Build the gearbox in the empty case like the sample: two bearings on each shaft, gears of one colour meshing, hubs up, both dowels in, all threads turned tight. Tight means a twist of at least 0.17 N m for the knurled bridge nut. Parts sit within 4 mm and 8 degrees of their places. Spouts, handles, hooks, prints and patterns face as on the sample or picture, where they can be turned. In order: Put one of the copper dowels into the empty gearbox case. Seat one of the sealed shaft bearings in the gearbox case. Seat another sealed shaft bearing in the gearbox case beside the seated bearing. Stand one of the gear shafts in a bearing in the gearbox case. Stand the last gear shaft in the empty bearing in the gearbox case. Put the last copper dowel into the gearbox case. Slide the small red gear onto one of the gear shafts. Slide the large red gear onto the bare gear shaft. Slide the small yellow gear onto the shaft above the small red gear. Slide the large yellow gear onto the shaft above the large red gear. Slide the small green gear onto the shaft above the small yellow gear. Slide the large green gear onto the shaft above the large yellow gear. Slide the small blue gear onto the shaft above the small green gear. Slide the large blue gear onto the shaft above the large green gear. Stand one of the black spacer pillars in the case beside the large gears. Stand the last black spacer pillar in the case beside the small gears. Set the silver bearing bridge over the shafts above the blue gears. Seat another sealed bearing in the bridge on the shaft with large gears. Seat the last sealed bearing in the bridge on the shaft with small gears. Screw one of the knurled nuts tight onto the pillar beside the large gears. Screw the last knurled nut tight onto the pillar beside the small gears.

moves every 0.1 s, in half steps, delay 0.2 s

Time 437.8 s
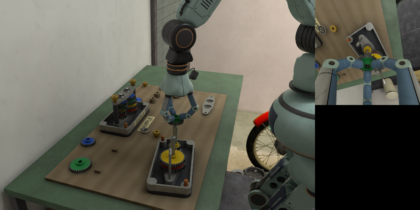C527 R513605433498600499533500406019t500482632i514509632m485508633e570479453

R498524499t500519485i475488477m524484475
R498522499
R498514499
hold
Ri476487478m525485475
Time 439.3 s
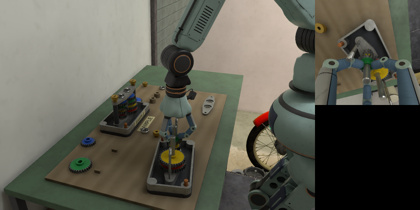C527 R512623432499600499533499406019t500482632i514510632m485508633e559489450

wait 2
Rt500510493i486492491m514491489
Rt500500499i499500500m501500500
R500498500t500498500i502501500m498501500
R500494500t500496500i504502500m496502500
R500476500t500495501i504503500m496502500
R500454500t500497500i503502500m496503500
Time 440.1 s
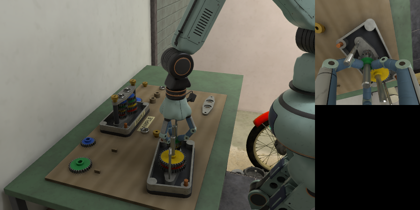C527 R512624432499600498533499406021t500481632i515510632m484508634e560489450

R500432500t500499500i502501500
R500422500m499501499
R500428500i501499500m500501499
R500444500
R500470500
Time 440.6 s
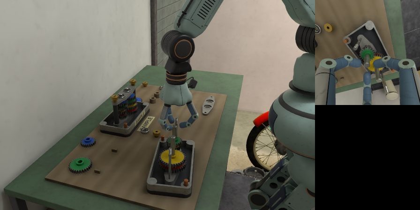C527 R512608432498600498533499406029t500477632i519512632m480511633e569479453

R500490500
hold
hold
B500501500
B500504500
B500508500
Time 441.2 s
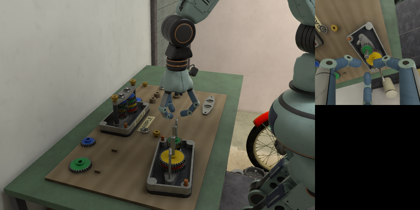C527 R512602432499600498533499406030t500477632i519511632m480512633e571477453

B500513501
B500518501
B499522501
B499525501
B500528501
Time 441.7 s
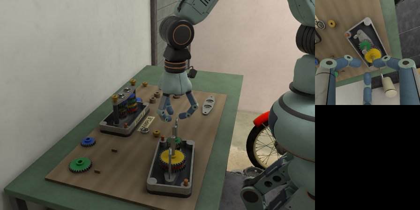C527 R510602425499600498534499406030t500477632i519511632m480512633e569477446

B500530501
B499533501
B499535501
B500536502
B500537502
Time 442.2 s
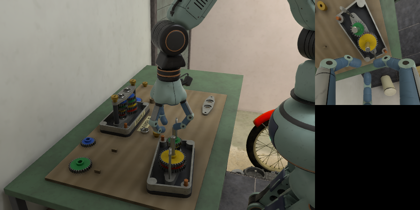C527 R505602410499600498534499406030t500477632i519511632m480512633e563477429

B499537501
B499537501
R501500498 B499535502
B500534502
B500533501
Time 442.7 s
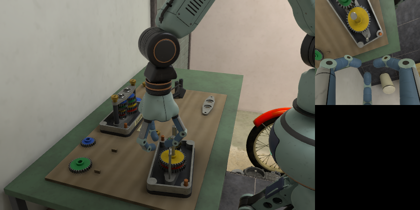C527 R498602390499600499535499406030t500477632i519511632m480512633e556477410

B500530501
B499527501
B499524501
B500520501
B500516501
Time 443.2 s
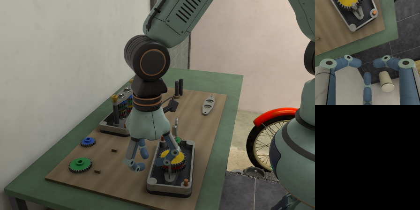C527 R493602373499600499535499406030t500477632i519511632m480512633e551478394

B500513500
B500508500
hold
hold
hold
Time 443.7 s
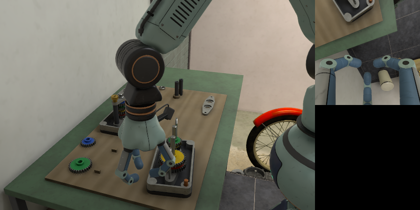C527 R491602366499600499535499406030t500477632i519511632m480512633e549478388

hold
hold
R482510519t500498500i503502500m498501500
R463520541
R447530559500502500500t500498500
